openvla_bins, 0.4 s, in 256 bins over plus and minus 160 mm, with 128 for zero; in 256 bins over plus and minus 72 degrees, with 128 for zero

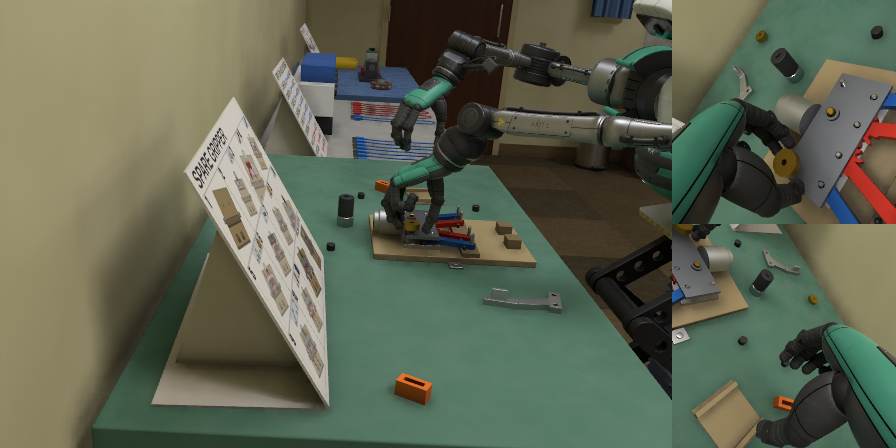R 182 -172 1418, -5 93 36, -86 14 -48, 67, tips 15 6 125, 21 88 126, 4 88 126, -12 88 122, -28 90 109. L 134 -1 1161, -5 94 34, 87 21 -45, 33, tips 15 -23 124, 24 -71 126, 6 -70 125, -10 -40 66, -21 -39 60. Base. Camera 446, 5 -94 -35

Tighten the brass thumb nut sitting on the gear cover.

128 128 128 128 128 128 176 128 128 128 128 128 128 128 128 128 128 128 128 128 128 128 127 128 129 132 56 101 86 128 128 128 128 128 128 128 128 128 128 128 128 128 128 128 128 128 128
